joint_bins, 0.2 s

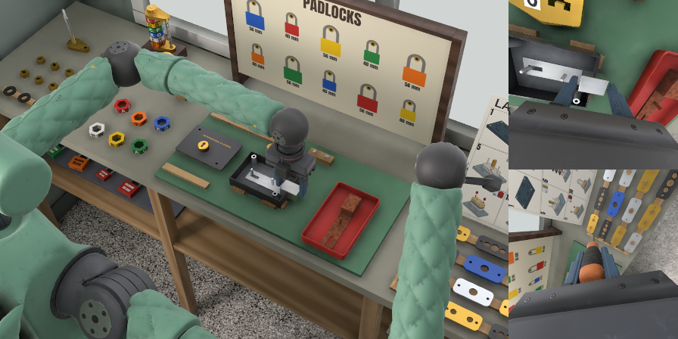R joints -33 85 69 110 90 -100 -108, 571 -698 281, 44 0 -90, -75 -55 -36, 29. L joints 92 -2 -86 93 -88 94 -84, 604 -320 48, 0 0 -100, 1 -100 0, 56. Torso joints 457. Camera -283 -877 1361, 52 39 -76, 54 -84 -6

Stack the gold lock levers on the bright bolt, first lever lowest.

128 128 128 128 128 128 128 2 132 129 132 127 132 132 127 159 128
